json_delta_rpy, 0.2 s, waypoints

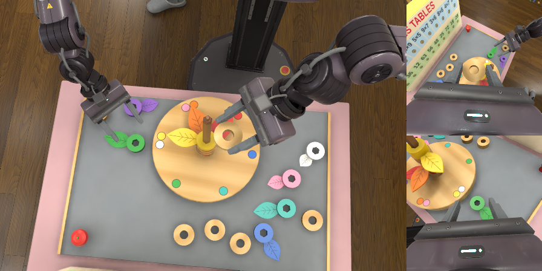R 459 -321 103, 45 50 -74, 74 -67 -1, 68. L 500 -62 363, 33 -59 -74, -87 -49 0, 54. Base. Camera 676 -86 1044, -24 -3 -97, -15 99 0

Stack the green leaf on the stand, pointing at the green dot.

{"right": {"position": {"x": 2.2, "y": -1.6, "z": -19.7}, "rotation": {"roll": -0.3, "pitch": -0.3, "yaw": -8.1}}, "left": {"position": {"x": -24.4, "y": -32.1, "z": 1.4}, "rotation": {"roll": -0.1, "pitch": 0.0, "yaw": -3.5}, "grip": 0.41}, "base": {"forward": 0.2, "left": -0.2, "turn_left": 0.0}}
